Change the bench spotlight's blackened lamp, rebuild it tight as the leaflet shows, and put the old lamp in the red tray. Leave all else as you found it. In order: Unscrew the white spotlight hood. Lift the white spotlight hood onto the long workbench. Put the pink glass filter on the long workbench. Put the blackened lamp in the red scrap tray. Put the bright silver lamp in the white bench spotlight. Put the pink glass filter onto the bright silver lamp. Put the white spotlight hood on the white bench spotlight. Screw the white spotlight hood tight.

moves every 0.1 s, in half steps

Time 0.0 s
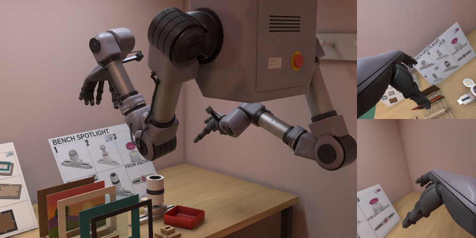C510 R518586654437557553542467585096t515488623i526605624m505606625r484606622l460602603e602579557 L439555617500600500568500427096t515512623i526395624m505394625r484394622l460398603e481571558

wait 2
Rr501490501l500498501
Rr504458494l505476507
Rr505437467l511447495
Rr503449447l512440467
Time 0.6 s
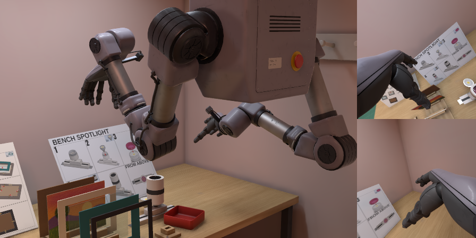C510 R518586654437557553542467585096t515488623i526605624m505606625r488562613l466574610e602579557 L439555617500600500568500427096t515512623i526395624m505394625r484394622l460398603e481571558

Rr501478457l507462454
Rr500496479l501490466
Rr500499493l499502485
Rr500501495l500501494
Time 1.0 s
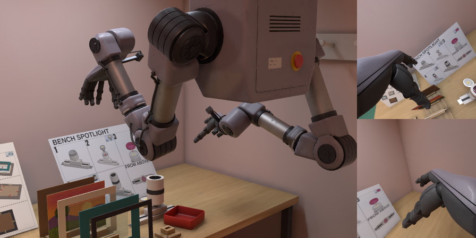C510 R518586654437557553542467585096t515488623i526605624m505606625r489539569l473538563e602579557 L439555617500600500568500427096t515512623i526395624m505394625r484394622l460398603e481571558

R500496500r500501497l500500496 L500496500
R500486500e500486500 L500486500e500486500
R500470500e500468500 L500470500e502470499
R500458500e500458500 L500458500e500458500
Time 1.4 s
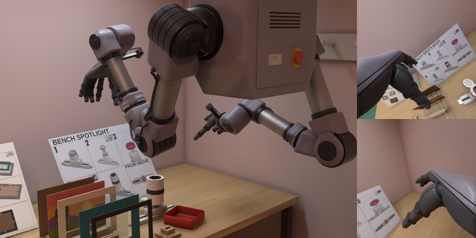C510 R518582654437557553542467585096t515488623i526605624m505606625r489540566l473538559e602576557 L439551617500600500568500427096t515512623i526395624m505394625r484394622l460398603e481568559

R500450500e501458502 L500450500e495454504
R500452500e499460503 L500450500e495454504
R500456500e501460502 L500456500e498458501
R500460500e500460500 L500464500e502462499
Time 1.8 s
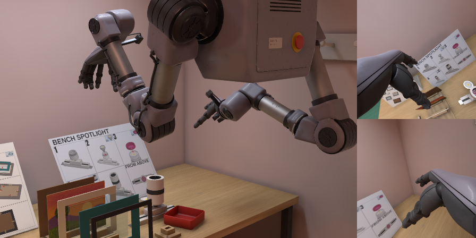C510 R518572654437558553542468585096t515488623i526605624m505606625r489540566l473538559e603567557 L439540617500600500568500427096t515512623i526395624m505394625r484394622l460398603e480558559

R500458500e500460500 L500460500e500460500
R498460501e500460500 L500460500e500460500
R500458500e500458500 L500458500e500458500
R500462500e500460500 L500462500e502462499
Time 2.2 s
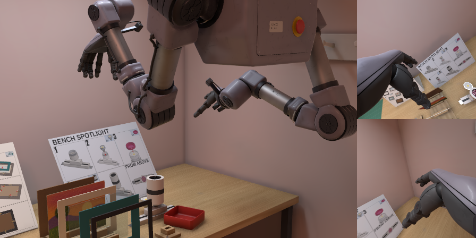C510 R518562654437557553542467585096t515488623i526605624m505606625r489540566l473538559e602558557 L439531617500600500568500427096t515512623i526395624m505394625r484394622l460398603e480549559

R500462500e500460500 L500462500e500462500
R500464500e499460498 L500464500e501462497
R500472500e500458496 L500474500e505466493
R500486500e500472496 L500486500e505480493
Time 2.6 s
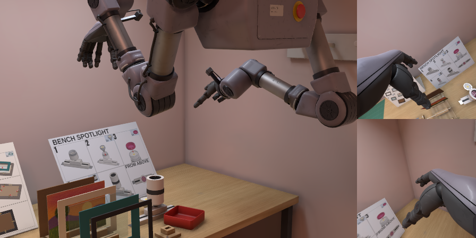C510 R518555654437557553542467585096t515488623i526605624m505606625r489540566l473538559e602548557 L439524617500600500568500427096t515512623i526395624m505394625r484394622l460398603e481540559

hold
hold
hold
hold
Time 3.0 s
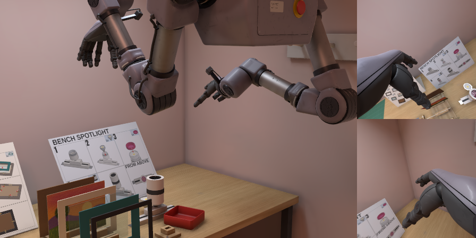C510 R518555654437557553542467585096t515488623i526605624m505606625r489540566l473538559e602548557 L439524617500600500568500427096t515512623i526395624m505394625r484394622l460398603e481540558

hold
B499500504
B497500514
B495499526
B492499538
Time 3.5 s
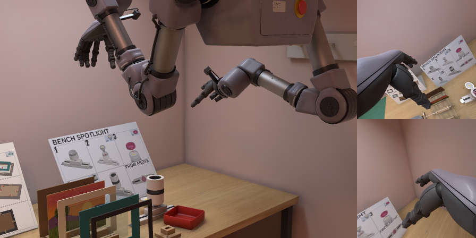C510 R514555653435557550538467587096t515488623i526605624m505606625r489540566l473538559e603548559 L436523612500600500571500430096t515512623i526395624m505394625r484394622l460398603e481540555

B489498549
B487498559
B486497566
B485497572
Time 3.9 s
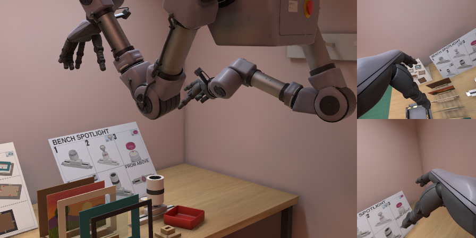C510 R500555643428557538523467592096t515488623i526605624m505606625r489540566l473538559e603548565 L430523589500600500582500443096t515512623i526395624m505394625r484394622l460398603e484540541

B485497574
B485497576
B485497573
B485497572
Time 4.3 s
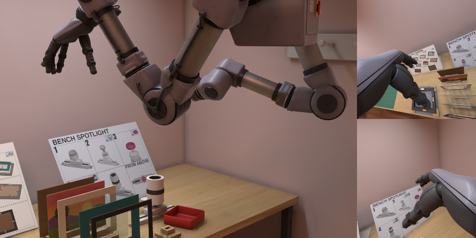C510 R483555626421557521501467594096t515488623i526605624m505606625r489540566l473538559e601548574 L428523558500600500593500464096t515512623i526395624m505394625r484394622l460398603e491540523

B486498566
B488498559
B489498551
B491499541
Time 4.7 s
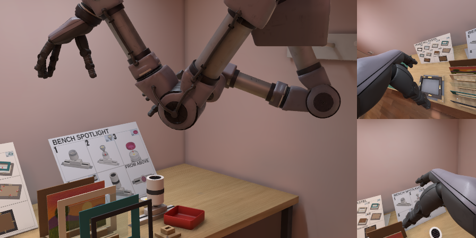C510 R473555611418557506484467593096t515488623i526605624m505606625r489540566l473538559e599548581 L431523534500600500598500481096t515512623i526395624m505394625r484394622l460398603e500540511

B494499528
B497500516
hold
hold
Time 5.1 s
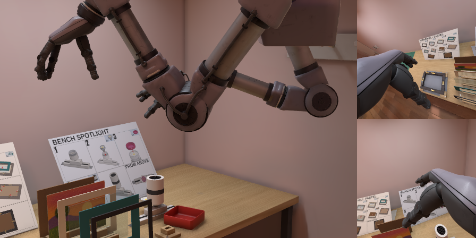C510 R470555605418557501478467592096t515488623i526605624m505606625r489540566l473538559e597548583 L433523526500600500599500487096t515512623i526395624m505394625r484394622l460398603e503540507

hold
hold
hold
hold
R499500503
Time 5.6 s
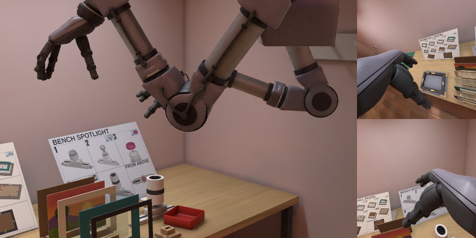C510 R471555605418557501478467592096t515488623i526605624m505606625r489540566l473538559e598548583 L433523526500600500599500487096t515512623i526395624m505394625r484394622l460398603e503540507

R499500507503502501500
R499500512504504505500
R501502515505504506500
R501502520508506507500
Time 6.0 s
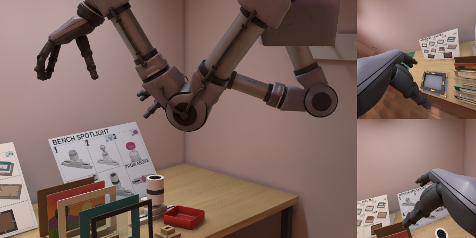C510 R470555609416555505482463591096t515488623i526605624m505606625r489540566l473538559e598548584 L433523526500600500599500487096t515512623i526395624m505394625r484394622l460398603e503540508

R499500525512506510500
R499500525512506512500
R501498529514504511500
R500496527517504512500
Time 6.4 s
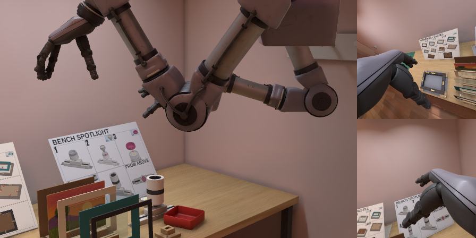C510 R470554615412546513488453588096t515488623i526605624m505606625r489540566l473538559e598547585 L433523526500600500599500487096t515512623i526395624m505394625r484394622l460398603e503540508

R500496527518502514500
R498496523519498515500
R499496521520494515500
R498496514522490514500
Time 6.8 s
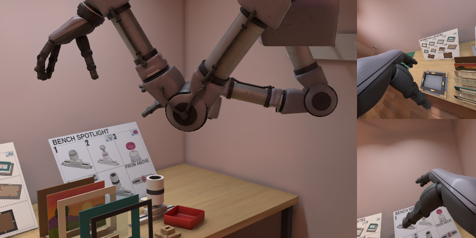C510 R470553620407534516492439579096t515488623i526605624m505606625r489540566l473538559e598547587 L433523526500600500599500487096t515512623i526395624m505394625r484394622l460398603e503540507

R498498510523488511500
R497502504521484507500
R496506497521480503500
R496512493520478499500
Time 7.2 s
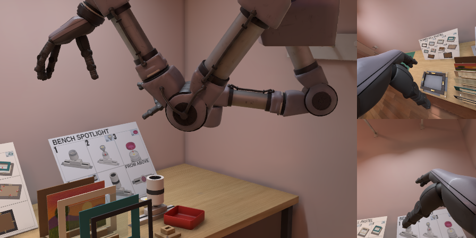C510 R469553620404528508484427566096t515488623i526605624m505606625r489540566l473538559e599547588 L433523526500600500599500487096t515512623i526395624m505394625r484394622l460398603e503540507

R497520488520476495500
R497526486518474491500
R497534486515474486500
R499542485515474480500e501500511
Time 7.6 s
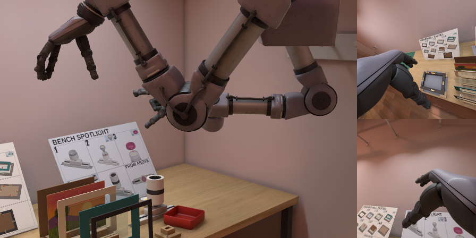C510 R468560616407536493465421551096t515488623i526605624m505606625r489540566l473538559e599547590 L433523526500600500599500487096t515512623i526395624m505394625r484394622l460398603e503540508

R504548485513476476500e501498506
R507554488511480472500e501498506
R510558493511484468500e503498510
R512558497510488466500e503498510
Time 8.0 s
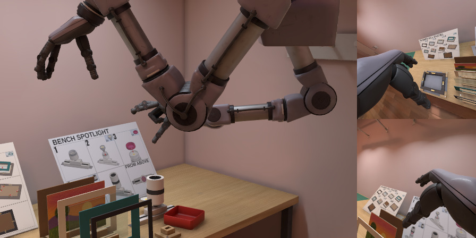C510 R470573613420557484441428538096t515488623i526605624m505606625r489540566l473538559e599547592 L433523526500600500599500487096t515512623i526395624m505394625r484394622l460398603e503540508

R514558502510492466500e502498508
R519556506511498468500
R520554510511502468500
R520550515512504470500
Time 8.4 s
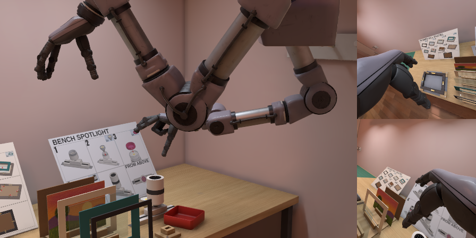C510 R475586615437576489425442532096t515488623i526605624m505606625r489540566l473538559e600547593 L433523526500600500599500487096t515512623i526395624m505394625r484394622l460398603e503540508

R520546519513508472500
R519542522513510476500
R519534520513510480500
R519528520514512482500
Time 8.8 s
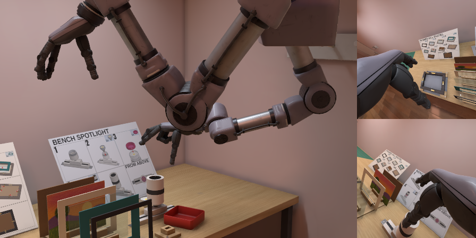C510 R480595620451587501418454533096t515488623i526605624m505606625r489540566l473538559e600546595 L433523526500600500599500487096t515512623i526395624m505394625r484394622l460398603e503540508

R516524519513512485500
R513520518512510488500
R512516516511510490500
R511512514510508493500
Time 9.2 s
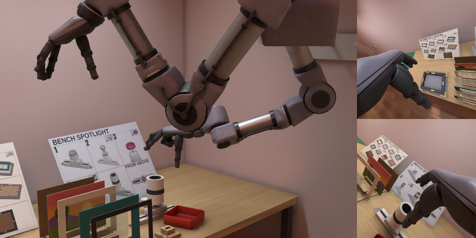C510 R483600625459591512417458536096t515488623i526605624m505606625r489540566l473538559e600546596 L433523526500600500599500487096t515512623i526395624m505394625r484394622l460398603e503540508

R511508513509506496500
R507506510507506496500
R506506508505506497500
hold
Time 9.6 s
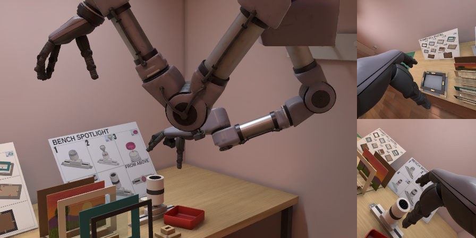C510 R485601627462591518417458537096t515488623i526605624m505606625r489540566l473538559e600546597 L433523526500600500599500487096t515512623i526395624m505394625r484394622l460398603e503540508

R502502504502500499500
hold
R500500500
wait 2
R490512507494512492500t500502501i500498501m500498500
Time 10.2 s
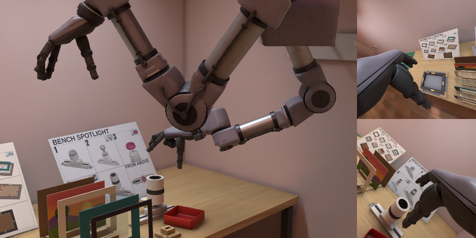C510 R485601627462591519417458537096t515488623i526605624m505606625r489540566l473538559e600546597 L433523526500600500599500487096t515512623i526395624m505394625r484394622l460398603e503540508

R481526511487520482500t500505501i499495501m500494500
R475530508482522477500t500509501i499491501m500491500
R478532509483522475500i499495500m500495500
R478530509484522477500t500506500i500496500m500495500
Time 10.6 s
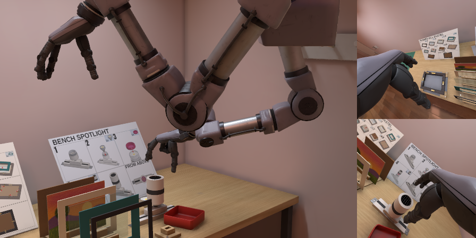C510 R481608629480597512419476554087t515496624i525597626m505599625r489540566l473538559e588552591 L433523526500600500599500487096t515512623i526395624m505394625r484394622l460398603e503540508

R476530510484522477500t500503501i500499500m500498500
R478532513483524475500t500512501i500494501m500493500r500500498l500500499
R479528512485526478500t500503500i500498500m500498500r500500499l500500501
R487516506489540487500t500502499i500497499m500496500l500500501
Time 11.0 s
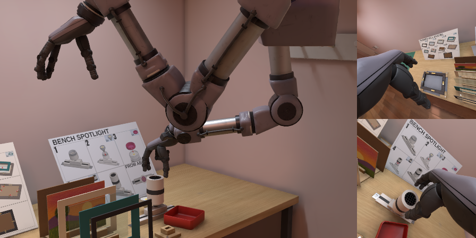C510 R477615631498600502429497570073t515505625i525593626m505593625r489540565l473538559e574555592 L433523526500600500599500487096t515512623i526395624m505394625r484394622l460398603e503540508

R496504502496558495500i500498499m500497500r500500501
R500500500500576500500t500501500i500501500m500498500
R500500500502590499500t500501500i500498500m500498500
R497500499502596499500t499500500i500498500m500499500
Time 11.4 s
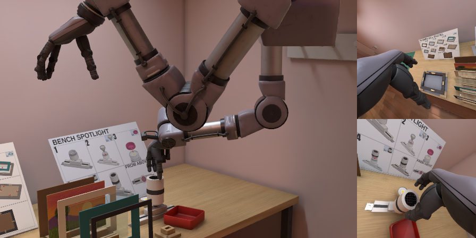C510 R477616631500600499476500597073t515504624i525592625m505591625r489540566l473538560e561556586 L433523526500600500599500487096t515512623i526395624m505394625r484394622l460398603e503540508

R497500499502596499500t500499500
R498498501500600500500
R500498500500598500500
R499498503502600499500
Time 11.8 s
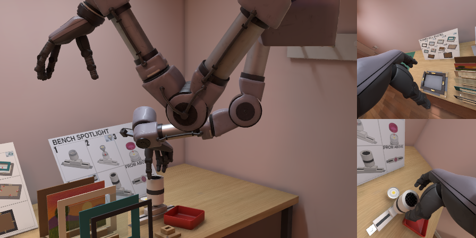C510 R477615631499600500548501587072t515503624i524590625m505590625r489540566l473538560e542555586 L433523526500600500599500487096t515512623i526395624m505394625r484394622l460398603e503540508

R499500503499594498500
R499500503499582498500
R501500502499566498500
R502500499500538500500
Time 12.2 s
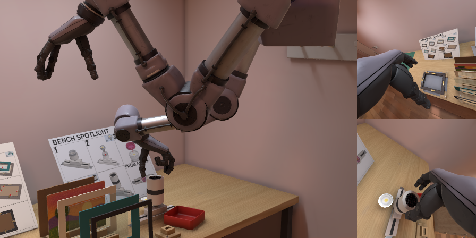C510 R477615631500600500590500543072t515503624i524590625m505590625r489540566l473538560e528551593 L433523526500600500599500487096t515512623i526395624m505394625r484394622l460398603e503540508

R501500502500514500500
hold
hold
R497518499
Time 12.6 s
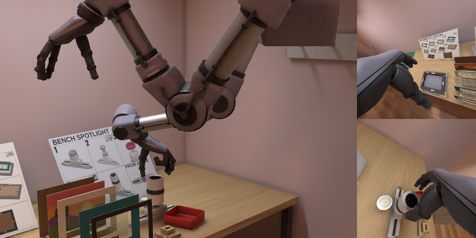C510 R477615632500600500593500537072t515503624i524590625m505590625r489540566l473538560e527550594 L433523526500600500599500487096t515512623i526395624m505394625r484394622l460398603e503540508

R496536497
R498538496
R499532498
R499518498
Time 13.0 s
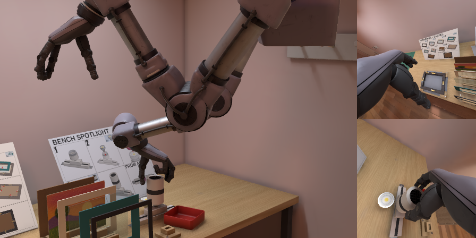C510 R476623631500600500593500537072t515503624i524590625m505590625r489540566l473538560e524549594 L433523526500600500599500487096t515512623i526395624m505394625r484394622l460398603e503540508

hold
R500500500
Rt500502500i500497500m500498500
Rt500505500i499494500m500495500
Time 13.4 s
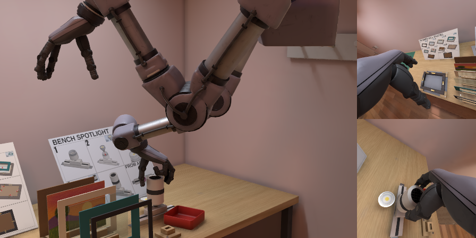C510 R476624631500600500593500537070t515504624i524588625m505589625r489540566l473538560e524549594 L433523526500600500599500487096t515512623i526395624m505394625r484394622l460398603e503540508

Rm500495500
Rt500505500i499494500m500495500
Rt500504500i499495500m500495500
Rt500504500i500495500m500495500
